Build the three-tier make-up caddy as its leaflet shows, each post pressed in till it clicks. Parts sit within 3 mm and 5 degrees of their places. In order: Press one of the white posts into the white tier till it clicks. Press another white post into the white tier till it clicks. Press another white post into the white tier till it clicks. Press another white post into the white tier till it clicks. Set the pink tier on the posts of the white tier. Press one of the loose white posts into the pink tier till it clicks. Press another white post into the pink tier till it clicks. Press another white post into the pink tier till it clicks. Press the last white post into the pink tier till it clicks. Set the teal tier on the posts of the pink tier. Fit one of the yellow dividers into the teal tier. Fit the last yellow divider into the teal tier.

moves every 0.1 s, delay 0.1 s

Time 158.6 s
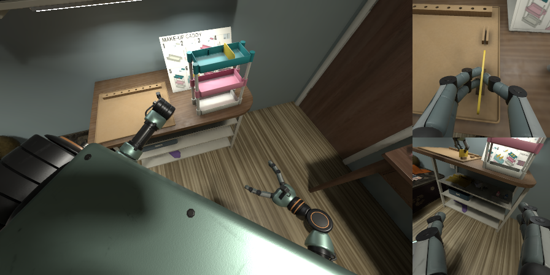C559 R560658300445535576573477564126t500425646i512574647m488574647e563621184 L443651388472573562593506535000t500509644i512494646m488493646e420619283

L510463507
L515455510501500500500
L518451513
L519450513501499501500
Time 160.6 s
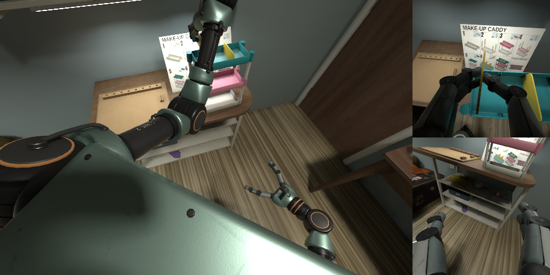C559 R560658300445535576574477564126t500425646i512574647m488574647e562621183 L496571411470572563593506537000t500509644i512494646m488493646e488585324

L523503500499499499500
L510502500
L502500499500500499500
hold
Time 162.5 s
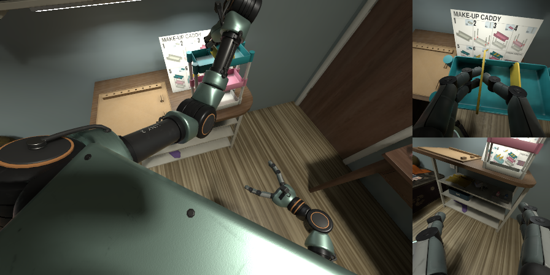C559 R560658300445535576573477564126t500425646i512574647m488574647e562621183 L507580412469573561591503542000t500509644i512494646m488493646e493584320

hold
hold
hold
L499500499499500499500
L499500499499499499500
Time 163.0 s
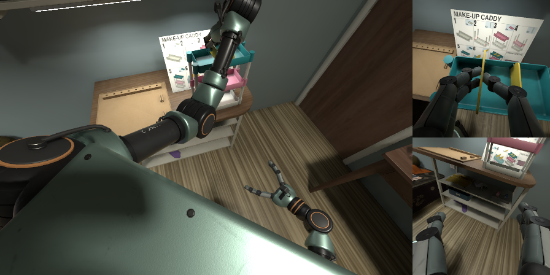C559 R560658300445535576573477564126t500425646i512574647m488574647e562621183 L507580412469573561591503542000t500509644i512494646m488493646e493585320

L499501500
hold
L499501499
L499502499
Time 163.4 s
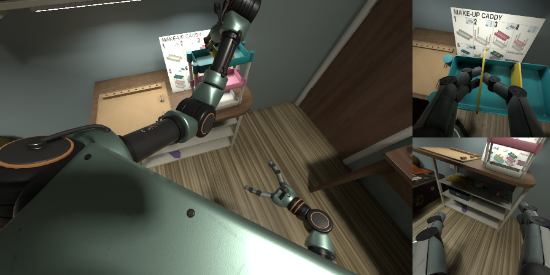C559 R560658300445535576573477564126t500425646i512574647m488574647e562621183 L507581412469574560590503543000t500509644i512494646m488493646e493584321

L499503499
L499503499
L499503499
L499499499
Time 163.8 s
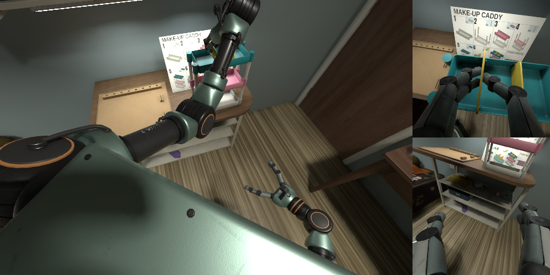C559 R560658300445535576573477564126t500425646i512574647m488574647e562621183 L507582412469573560590503543000t500509644i512494646m488493646e493585320

hold
hold
hold
hold
hold
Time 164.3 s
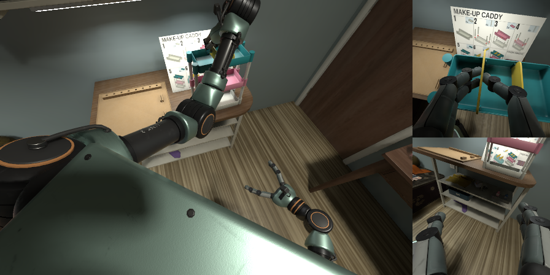C559 R560658300445535576573477564126t500425646i512574647m488574647e562621183 L507582412469574560590503543000t500509644i512494646m488493646e493585320

L500496499
L500494499
hold
hold
hold
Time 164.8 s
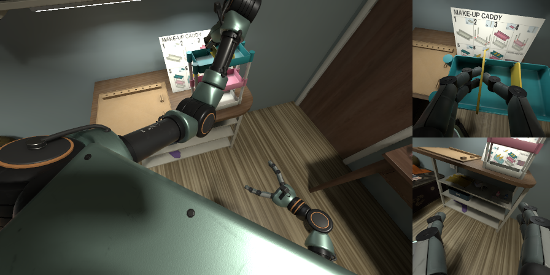C559 R560658300445535576574477564126t500425646i512574647m488574647e562621183 L507580412469574560590503543000t500509644i512494646m488493646e493584321

hold
L499500500
L500501500
L500502499
L499503498
L499503499
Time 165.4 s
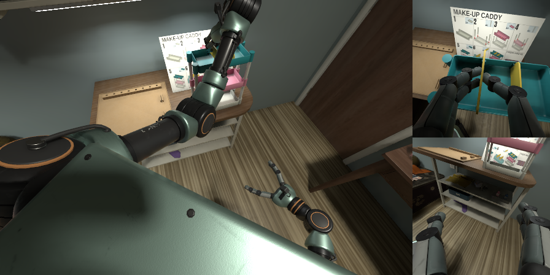C559 R560658300445535576573477564126t500425646i512574647m488574647e562621183 L507581412469574560590503543000t500509644i512494646m488493646e493584321

L499503499
L499503499
L499504499
L499504499
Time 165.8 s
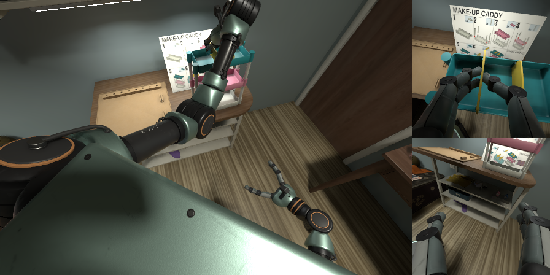C559 R560658300445535576573477564126t500425646i512574647m488574647e562621183 L507583412469574560590503543000t500509644i512494646m488493646e493585320

L499504499
L499505499
L499505499
L499505499
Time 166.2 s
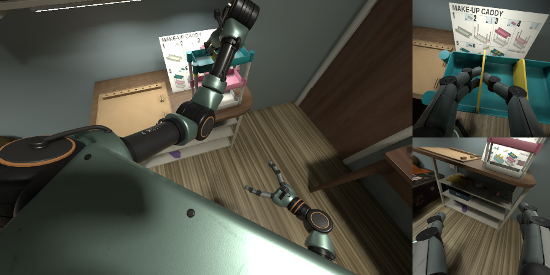C559 R560658300445535576573477564126t500425646i512574647m488574647e562621183 L507585412469574560590503543000t500509644i512494646m488493646e492587319

L499504499
L499504499
L499503499
L499503499
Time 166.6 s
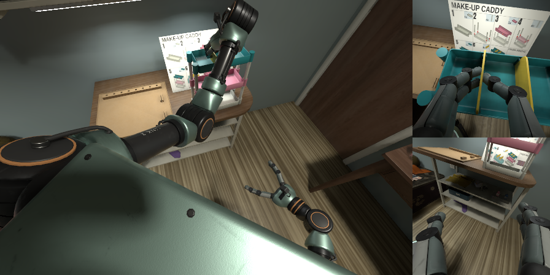C559 R560658300445535576573477564126t500425646i512574647m488574647e562621183 L507587412469574560590503543000t500509644i512494646m488493646e492588319

L500502499
hold
L499500499
hold
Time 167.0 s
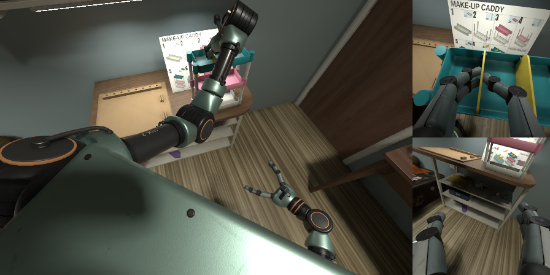C559 R560658300445535576573477564126t500425646i512574647m488574647e562621183 L507589412469574560590503543000t500509644i512494646m488493646e492588318

hold
L499499499t500490496i500508497m500508497
Lt500499500i500501500m500501500
Lt500501500i500499500m500499500
L500499499t500502500i500497500m500497500
Lt500503499i500496499m500496499
Lt500505500i500492500m500494500
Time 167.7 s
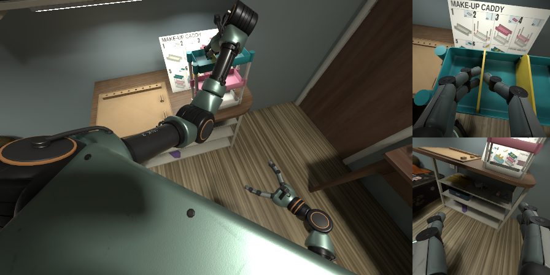C559 R560658300445535576573477564126t500425646i512574647m488574647e562621183 L507589412469574560590503543003t500511645i512492647m488491647e492588318

Li500494500
hold
L499497499
L499492499
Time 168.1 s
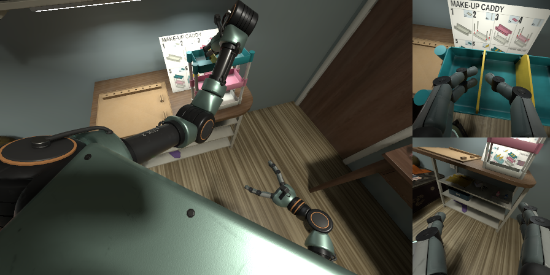C559 R560658300445535576574477564126t500425646i512574647m488574647e562621183 L507588412469574560590503543013t500516645i512486647m488486647e492588318

L499485500
L503476500
L509469500t500504500i500495500m500495500
L523469500t500513500i500487500m500487500
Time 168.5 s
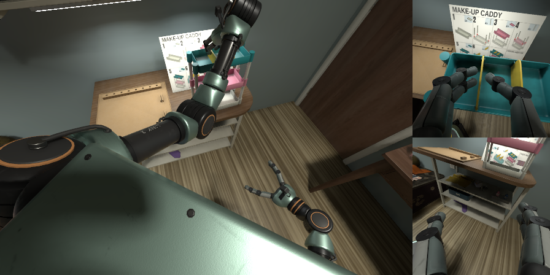C559 R560658300445535576573477564126t500425646i512574647m488574647e562621183 L508581412469574560590503543014t500516645i512485647m488485647e493585320

L535471500499500499500t500520500i500479500m500479500
L540474498t500525500i500475500m500475500
L536476496500500500500t500527500i500473500m500473500
L528482494t500527500i500472500m500472500
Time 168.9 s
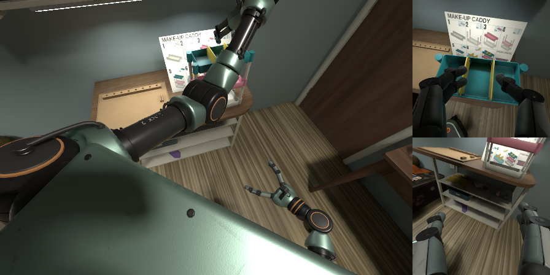C559 R560658300445535576574477564126t500425646i512574647m488574647e562621183 L523570412469574559590503543060t500539646i512462647m488462647e500570322

L517488494t500527500i500476500m500476500
L507495497t500520500i500477499m500477499
L502498499t500511500i500485499m500485499
Lt500506500
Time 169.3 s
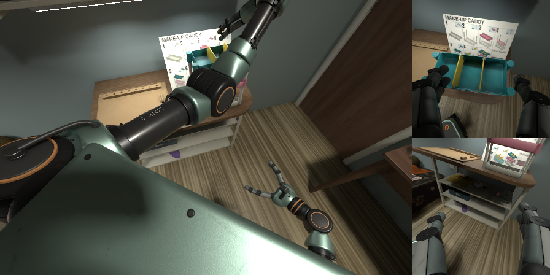C559 R559658300445535576574477564126t500425646i512574647m488574647e562621183 L529566411469574559590503543122t500570646i512431647m488431647e503561322

Lt500505499
Lt500503499
Lt500501500
L498499499
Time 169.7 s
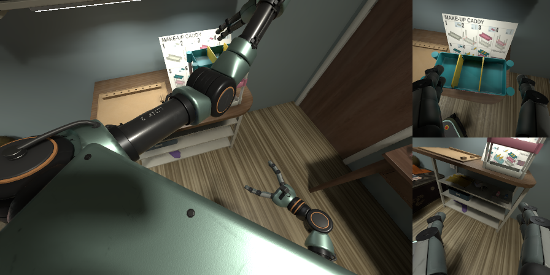C559 R559658300445535576574477564126t500425646i512574647m488574647e562621183 L530566411469574560590503543126t500575645i512426646m488426646e504561322

hold
hold
hold
hold
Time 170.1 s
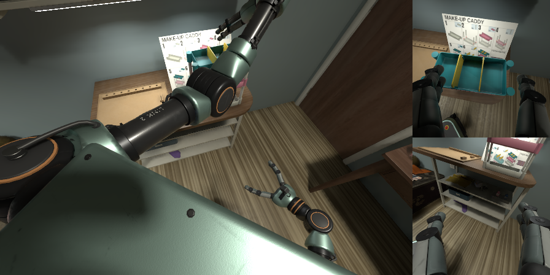C559 R560658300445535576573477564126t500425646i512574647m488574647e562621183 L529566411469574560590503543126t500575646i512426646m488426646e503561322

hold
hold
hold
hold
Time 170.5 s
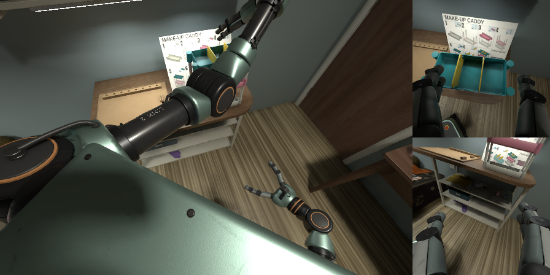C559 R560658300445535576573477564126t500425646i512574647m488574647e562621183 L529566411469574560590503543126t500575646i512426646m488426646e503561322

done
